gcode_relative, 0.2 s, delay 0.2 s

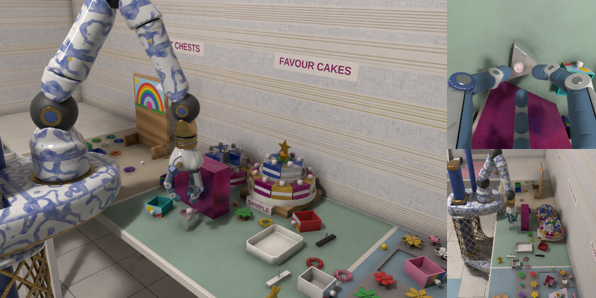R 299 -225 877, 0 0 -100, 1 100 0, 32, tips 0 -24 146, 21 12 147, -21 12 146. Base. Camera -321 -969 1391, 67 65 -36, 70 -71 2

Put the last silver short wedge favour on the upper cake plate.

G91 G1 X1.5 Y-0.2 Z-13.9 A0.0 B0.0 C0.0 S23.7
